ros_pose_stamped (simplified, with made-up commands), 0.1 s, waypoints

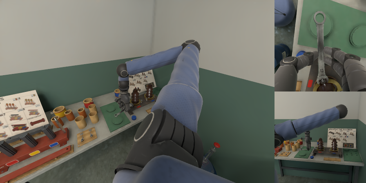R 413 -600 87, 8 -3 -100, 90 -43 8, 11, tips 0 -15 175, 15 17 177, -15 20 177. Base. Head -68 32. Camera 86 -92 643, 32 -78 -53, -93 -38 0
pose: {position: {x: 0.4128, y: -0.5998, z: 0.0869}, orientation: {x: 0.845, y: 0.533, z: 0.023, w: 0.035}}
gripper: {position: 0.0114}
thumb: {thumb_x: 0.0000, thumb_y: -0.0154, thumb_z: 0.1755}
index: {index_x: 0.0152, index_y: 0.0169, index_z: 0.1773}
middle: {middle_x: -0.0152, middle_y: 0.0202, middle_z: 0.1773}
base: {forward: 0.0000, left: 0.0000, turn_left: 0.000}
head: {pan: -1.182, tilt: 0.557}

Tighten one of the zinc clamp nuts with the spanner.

pose: {position: {x: 0.4194, y: -0.6023, z: 0.0873}, orientation: {x: 0.864, y: 0.501, z: 0.021, w: 0.035}}
gripper: {position: 0.0000}
thumb: {thumb_x: 0.0000, thumb_y: 0.0097, thumb_z: 0.1629}
index: {index_x: 0.0152, index_y: -0.0057, index_z: 0.1674}
middle: {middle_x: -0.0152, middle_y: 0.0013, middle_z: 0.1701}
base: {forward: -0.0001, left: 0.0001, turn_left: 0.000}
head: {pan: -1.180, tilt: 0.558}
